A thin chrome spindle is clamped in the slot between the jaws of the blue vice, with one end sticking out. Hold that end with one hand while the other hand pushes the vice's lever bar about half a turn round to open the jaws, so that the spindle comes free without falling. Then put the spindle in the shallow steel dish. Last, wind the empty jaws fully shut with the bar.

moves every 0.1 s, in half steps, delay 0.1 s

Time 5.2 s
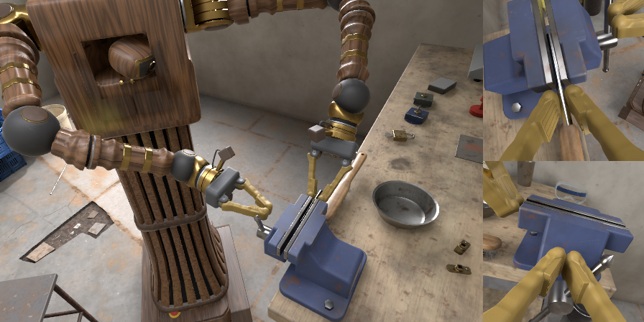C539 R507629363583517447446500416000e397580384 L531627370465576446416500554006e558550471

hold
hold
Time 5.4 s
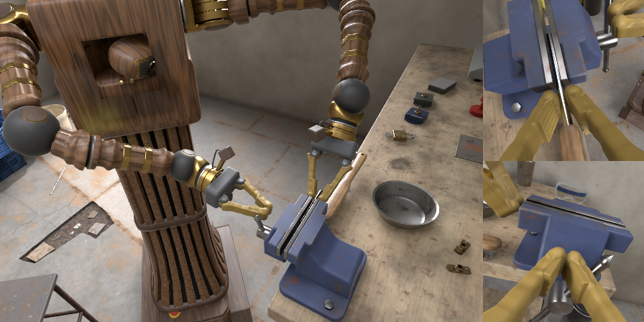C539 R507629363583517447446500416000e397580384 L531627370465576446416500554006e558550471

hold
R499498506
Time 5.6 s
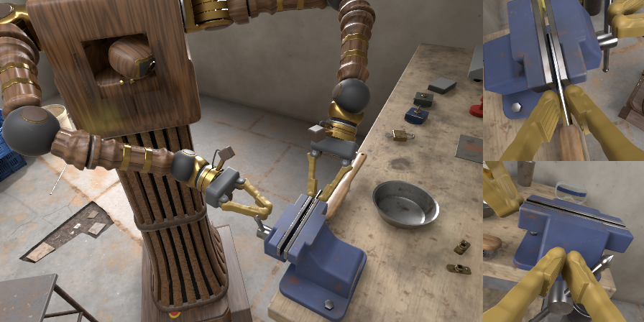C539 R507629363583517447446500416000e397580384 L531627370465576446416500554006e558550471

hold
hold
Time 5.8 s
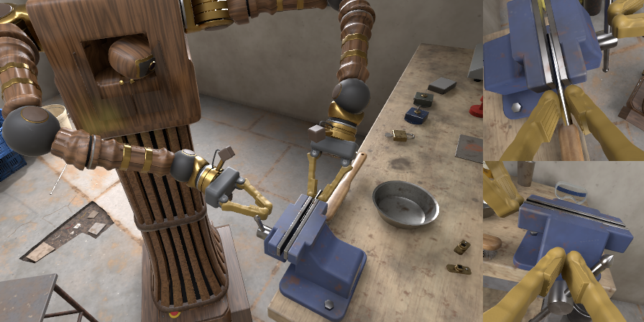C539 R506629364583517447446500416000e397580384 L531627370465576446416500554006e558550471

hold
R496496498
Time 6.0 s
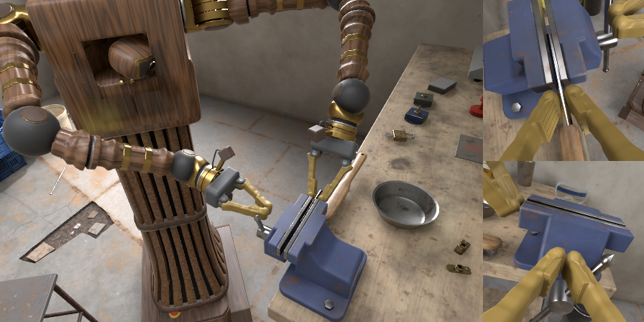C539 R506629364583517447446500416000e397580384 L531627370465577446416500554006e558550471

R491494491
R484496482
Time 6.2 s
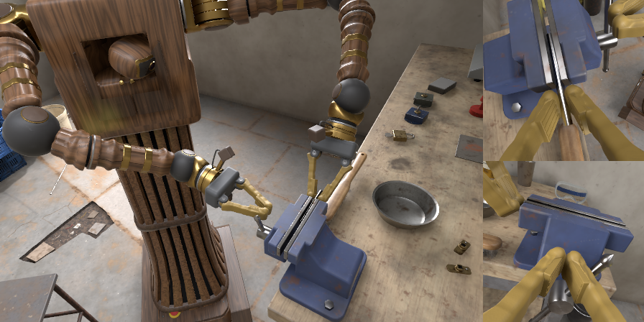C539 R506629363583517447446500416000e397580384 L531627370465577446416500554006e558550471

R481498476
R477504470
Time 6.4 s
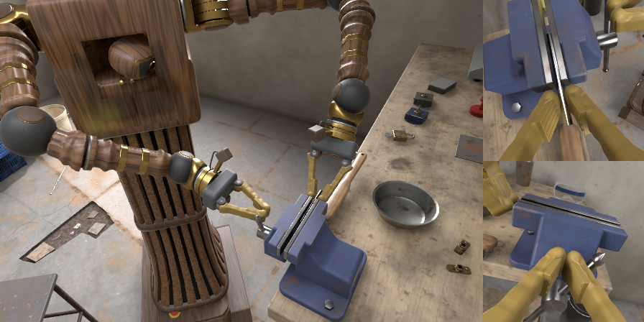C539 R505629362583517447446500416000e396580383 L531627370465577446416500554006e558550471

R469512457
R464526452
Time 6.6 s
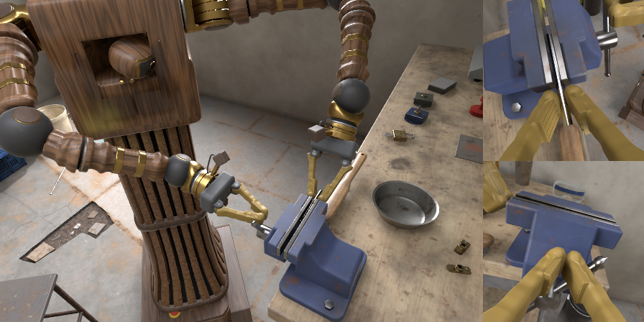C539 R504629360583518447447500416000e394580382 L531627370465576446416500554006e558550471

R464542450
R469560459
